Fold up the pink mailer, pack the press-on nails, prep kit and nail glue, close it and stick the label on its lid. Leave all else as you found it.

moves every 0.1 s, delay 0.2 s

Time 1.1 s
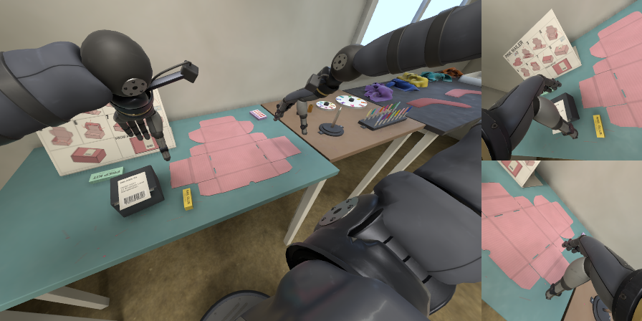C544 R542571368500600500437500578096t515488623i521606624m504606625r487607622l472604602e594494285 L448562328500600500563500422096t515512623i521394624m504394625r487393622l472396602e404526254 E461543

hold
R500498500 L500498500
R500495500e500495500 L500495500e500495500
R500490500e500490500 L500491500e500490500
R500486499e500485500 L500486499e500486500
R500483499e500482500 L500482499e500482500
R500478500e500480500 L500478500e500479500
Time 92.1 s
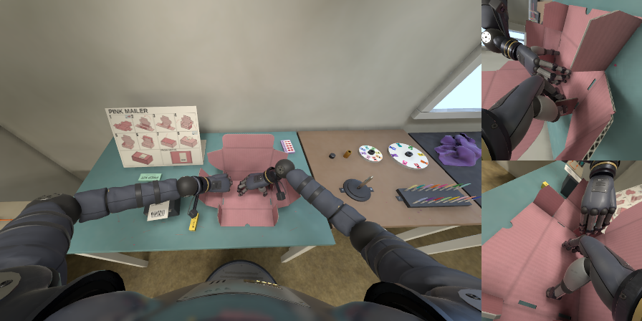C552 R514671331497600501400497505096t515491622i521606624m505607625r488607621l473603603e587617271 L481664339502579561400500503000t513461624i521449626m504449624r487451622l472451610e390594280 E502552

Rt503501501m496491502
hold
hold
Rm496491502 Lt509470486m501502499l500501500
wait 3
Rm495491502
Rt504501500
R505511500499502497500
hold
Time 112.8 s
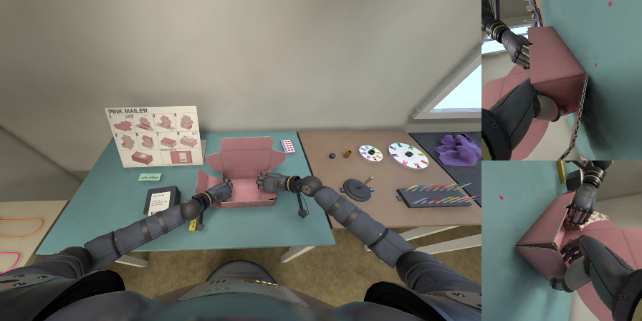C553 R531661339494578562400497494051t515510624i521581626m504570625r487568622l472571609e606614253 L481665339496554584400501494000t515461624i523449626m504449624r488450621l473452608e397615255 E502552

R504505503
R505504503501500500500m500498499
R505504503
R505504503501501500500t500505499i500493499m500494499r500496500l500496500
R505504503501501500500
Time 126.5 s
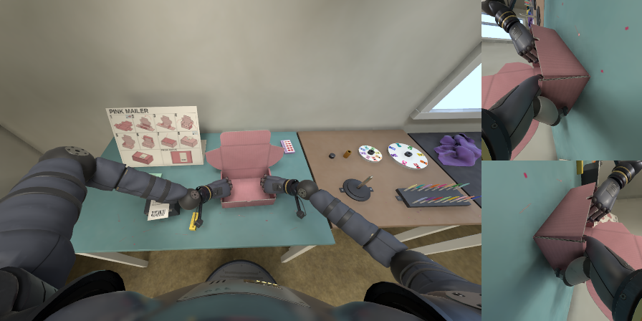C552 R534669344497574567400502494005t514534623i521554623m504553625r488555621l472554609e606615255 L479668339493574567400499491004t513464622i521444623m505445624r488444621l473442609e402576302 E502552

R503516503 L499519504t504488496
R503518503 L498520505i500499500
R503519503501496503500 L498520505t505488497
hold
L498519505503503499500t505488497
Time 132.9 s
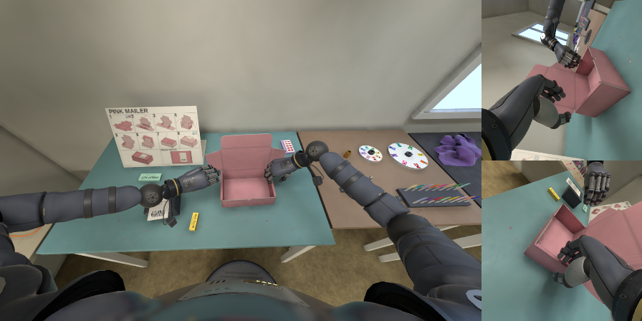C552 R539652339497599510400497492029t515524625i521570625m504566624r488570622l472572609e606604273 L470639332528572564410542493033t515478624i521429625m504429625r488429621l473426609e373574269 E502552

R503513500t500494500i500505500m499525506r500506500l500505500 L501498503497502501500t500506500i500493500m500494500r500494500l500494500
R504505500t500486500i500515500m499533504r500512500l500514500 L500489503487507505500t500514500i500485500m500485500r500487501l500485500
R506494500t500479500i500522500m500544501r500520500l500520498 L494482504479510509500t500516500i500484500m500484500r500486501l500486500e496480504
R510480502t500478500i500522500m500532496r500517501l500519496 L475481503478506513500r500489500e492480494
R520469503499501499500i500513500m501503497r500515500l500512497 L455484501480499516500l500497499e489477487
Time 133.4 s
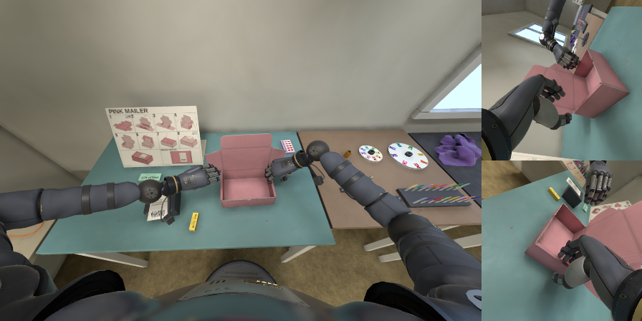C552 R540652338498600510400498493044t515519625i521575625m504580628r488575622l472578610e606604272 L470637332529578556408539493045t515483624i521422625m504423626r488423622l472419610e373571270 E502552

R535472503499502499500m500490499 L448486497483494516500m500499500e490478485
R547478506499503500500r500505499 L449489498485489514500e491481484
R553482509498503500500m500494500 L454490506486483510500e492485485
R553483512498503500500 L461490514488477505500
R550482515498504500500 L471490521492472501500
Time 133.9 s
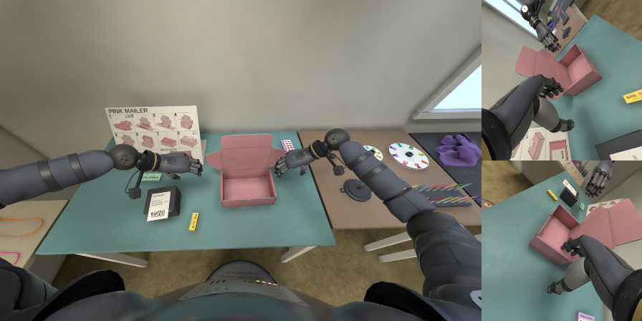C553 R555640340499600508400500495086t515497625i521597626m504599625r487596622l472597606e614597271 L447629330505597525402510480067t515495624i521412625m504412625r488412622l473411609e368560264 E502552

R548481516498505499500 L479490526495470499500
R549480517498506499500 L483490527496470497500
R549481519498506500500 L486490528496470497500
R550482519498505500500 L487490529496470497500
R550484518497505500500 L487490529497470496500
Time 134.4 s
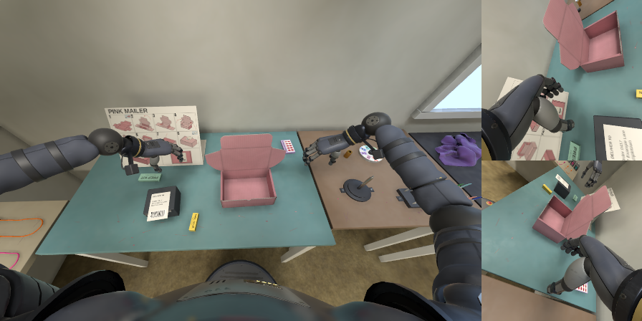C553 R583629347500600504400500504085t515497625i521597626m504597625r487597621l472597606e619588271 L431624341496600508425502434067t515495624i521412625m504412625r488412622l473412609e367557261 E502552

R551486516498505499500 L485490528497470496500
R544489511498504499500 L486491524497473497500e506498514
R525494505499502499500 L493495513498485499500e504496510
L499498503500495500500
hold
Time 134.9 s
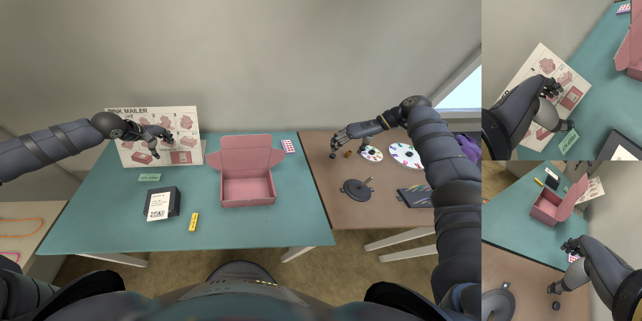C553 R612620356499600500401499514085t515497625i521597626m504597625r487597621l472597606e616577282 L423618356500600500474500403067t515495624i521412625m504412625r488412622l473412609e370556269 E502552

L500500499
hold
hold
B504500507
B513500522
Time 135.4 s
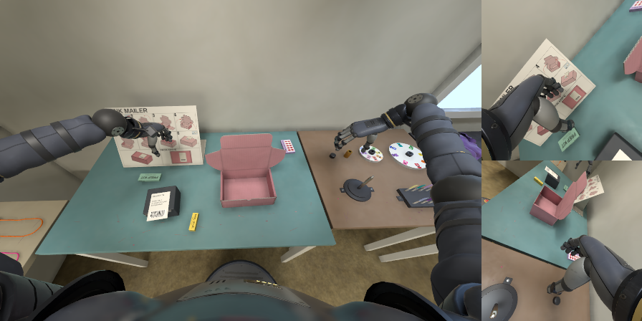C553 R612620356500600500401500514085t515497625i521597626m504597625r487597621l472597606e616577282 L423617357500600500476500403067t515495624i521412625m504412625r488412622l473412609e370556269 E502552

R499500502 L499501501 B523501540
R497501505 L497503503 B531502555
B535502561
B534502558
B529501549
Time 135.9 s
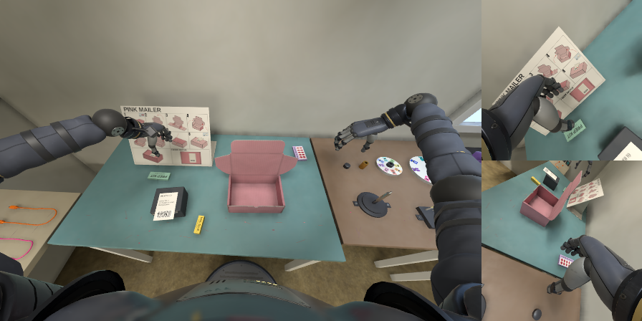C553 R612620357500600500401500514085t515497625i521597626m504597625r487597621l472597606e615577283 L422617357499600500476500403067t515495624i521412625m504412625r488412622l473412609e369556270 E502552

B520501535
B510501517
R502499496
L502498498
hold
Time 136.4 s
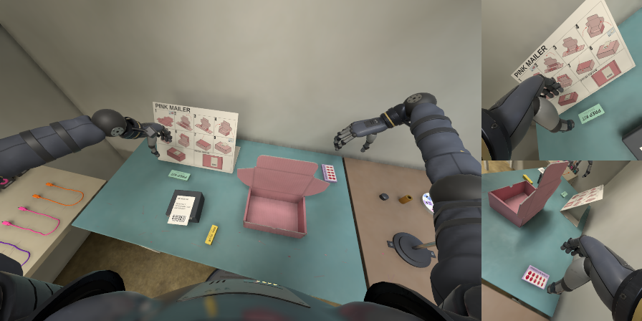C553 R612620356500600499401500514085t515497625i521597626m504597625r487597621l472597606e617576282 L423618356500600500476500403067t515495624i521412625m504412625r488412622l473412609e370556268 E502552

hold
hold
hold
hold
hold
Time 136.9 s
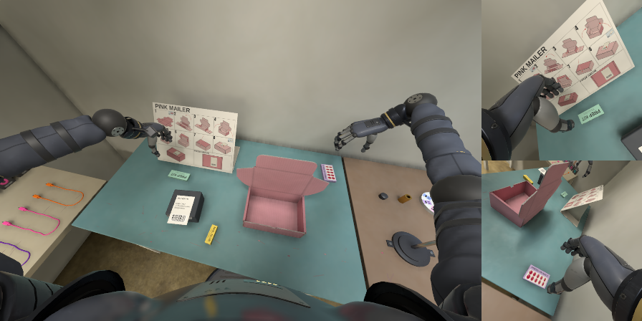C553 R612620356500600500401500514085t515497625i521597626m504597625r487597621l472597606e616577282 L423618357500600500476500403067t515495624i521412625m504412625r488412622l473412609e370556269 E502552

R500501500 L500501500 B500500500
R500506500e500506500 L500506500e500506500
R500512500e500513500 L500513500e500513500
R500518500e500518500 L500519500e500518500
R500524500e499521500 L500523500e500521500
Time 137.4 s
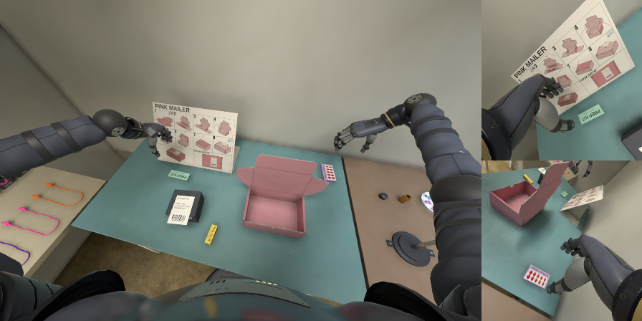C553 R612620357500600500401500514085t515497625i521597626m504597625r487597621l472597606e616577283 L423618357500600500476500403067t515495624i521412625m504412625r488412622l473412609e370556269 E502552

R500524500e499521500 L500524500e500521500
R500521500e500520500 L500520500e500519500
R500519500e501519500 L500519500e500519500
R500520500e500520500 L500520500e500521500
R500520500e500520500 L500520500e500520500
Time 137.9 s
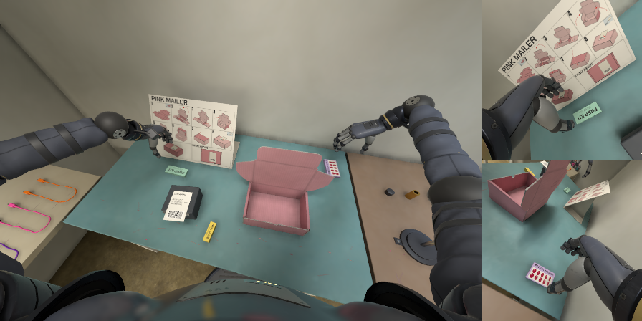C553 R612622356500600500401500514085t515497625i521597626m504597625r487597621l472597606e616577282 L423620357500600500476500403067t515495624i521412625m504412625r488412622l473412609e370557269 E502552

R500519500e500520500 L500519500e500519500
R500520500e500521500 L500519500e500520500
R500520500e500521500 L500520500e500521499
R500519500e500520500 L500520500e500521499
R500515500e501519500 L500516500e500519499
